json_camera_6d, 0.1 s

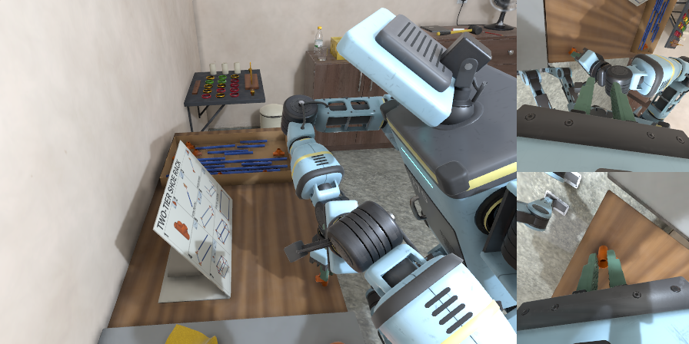R 182 268 880, 3 83 55, -67 43 -60, 15. L 136 123 634, 0 19 98, -4 -98 19, 26. Base. Camera 770, -3 -83 -55
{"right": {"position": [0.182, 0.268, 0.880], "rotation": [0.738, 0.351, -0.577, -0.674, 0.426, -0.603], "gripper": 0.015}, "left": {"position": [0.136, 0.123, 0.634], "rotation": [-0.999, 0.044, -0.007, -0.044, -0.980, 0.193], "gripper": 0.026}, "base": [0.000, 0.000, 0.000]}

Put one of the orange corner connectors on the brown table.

{"right": {"position": [0.182, 0.270, 0.882], "rotation": [0.739, 0.350, -0.576, -0.673, 0.425, -0.605], "gripper": 0.000}, "left": {"position": [0.136, 0.123, 0.634], "rotation": [-0.999, 0.044, -0.007, -0.044, -0.980, 0.193], "gripper": 0.026}, "base": [0.000, 0.000, 0.000]}
